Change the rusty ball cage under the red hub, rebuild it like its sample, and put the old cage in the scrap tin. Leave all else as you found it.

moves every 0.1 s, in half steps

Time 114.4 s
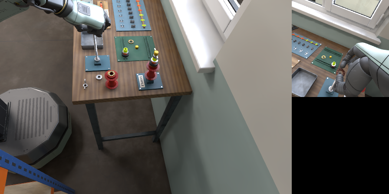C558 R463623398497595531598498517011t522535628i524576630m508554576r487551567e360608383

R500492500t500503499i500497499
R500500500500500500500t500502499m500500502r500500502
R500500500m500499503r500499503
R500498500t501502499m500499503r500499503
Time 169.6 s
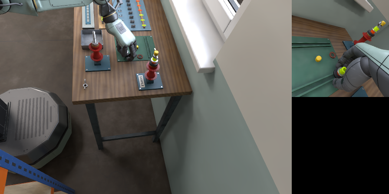C558 R494666413500600500577500436035t519530649i531580650m508588650r486549579e387600400

Rt502515497i499495498m500492498r500500496
Rt502520495i499492498m500491497
Rt502517495r500500496
R500496500t503516496i499489498m499491498r500500497
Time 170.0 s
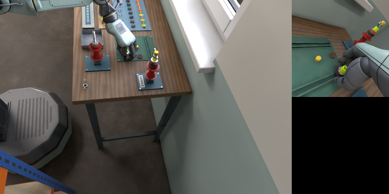C558 R494666413500600500577500436028t517536648i531580650m508585649r486549575e387600400

R500486502t504514496i498488496r500500497
R500468502t505514497i498486496r500501497
R500444502r500501497
R498422500t504510498i498490498m500499500r500501497
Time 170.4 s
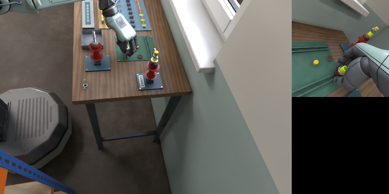C558 R493657413500600500577500436026t519535648i532579650m508581649r486550571e386600400

R496406498500498500500t503512497i498489497m500499500r500501497
R490402494500490500500t503514496m500498499
R476412487500478502500t503516495i498487496m500497499r500501498
R464428481500470502500r500501499
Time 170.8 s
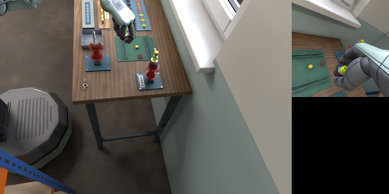C558 R490637412500600500583500445026t518536648i532579650m507581649r486551568e384601398

R457444477500466500500
R455456475500464500500t504516496
R457462477500464502500
R458462479500464502500
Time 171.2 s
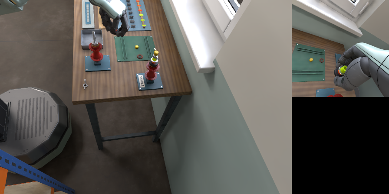C558 R480627406500600500595500469026t518536648i532579650m507582649r486551567e375605393

R458462479500464502500
R457460477500464500500
R455460477500464500500
R457460477500464502500
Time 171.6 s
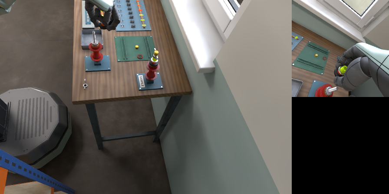C558 R470618401501600500600499497026t518536648i532579650m507582649r486551567e368607388

R457462477500464502500
R464480481500470502500
R476516487500480502500
R486538494500490502500
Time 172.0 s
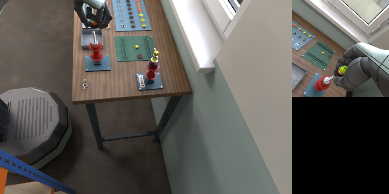C558 R464617398500600500599500517026t518536648i532579650m507582649r486551567e364607386

R494536498500496500500
R500524500t505513497m501498500
R502510500500500500500t505510498i498489497m501500500
hold
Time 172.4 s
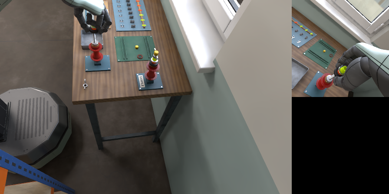C558 R464621398500600500598500518027t520535649i532579650m508582649r486551567e361608386

hold
hold
hold
R498510500
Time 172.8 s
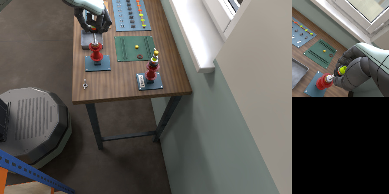C558 R464621398500600500598500518027t520534649i531579650m508582649r486551567e361608386

R496518500500500498500
R496520500
R498518500498500498500
R500516500
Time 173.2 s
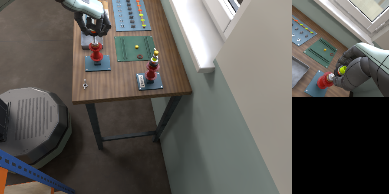C558 R463625398501600499598499518027t520534649i531579650m508582649r486551567e358608386

R500516500t502509498i498492498m500501501
Rt502511497i498491497
Rt502509498i498492498m500498499
Rt502507498i499493498m500499499
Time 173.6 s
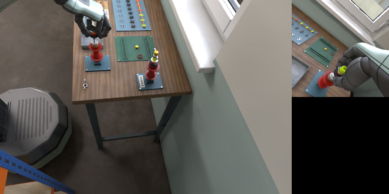C558 R463627398501600499598499518028t520534649i531579650m508582649r486551567e356608386

hold
R500502498t502509498i499492498m500499500
R500510498t501507499i499493499
R500520500
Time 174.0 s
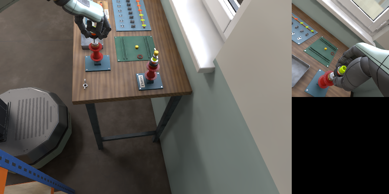C558 R463629397501600499598499518028t520534649i531579650m508582649r486551567e356608386

R500528500i499493498
R500528500
R500530500
R500530500
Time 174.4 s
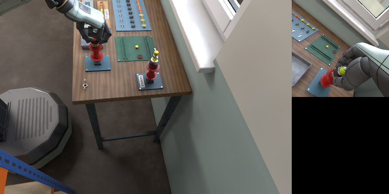C558 R463635398501600499598499518028t520533649i531579650m508582649r486551567e353609386

R500526500
R500520498
R500510498
Rt501509498
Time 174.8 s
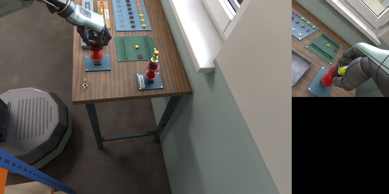C558 R463638398501600499598499518028t520533649i531579650m508581649r486551567e352609385

Rt501511497i499492498m500499499
Rt501512497m500498499
R500504500t501510497i499493498
Rt500503499i499498499m500499500
Rt500499500i500501500m500501500
hold
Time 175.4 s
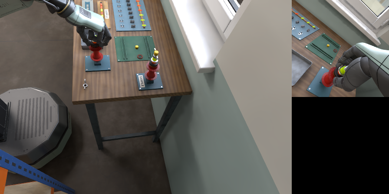C558 R463638398501600499598499518029t520533648i531580650m508581649r486551567e352609385

Rt500499500i500501500m500502500
Rt500499500i500501500
Rt500497500i500503500m500504500
Rt500493500i500506500m500505500r500499503
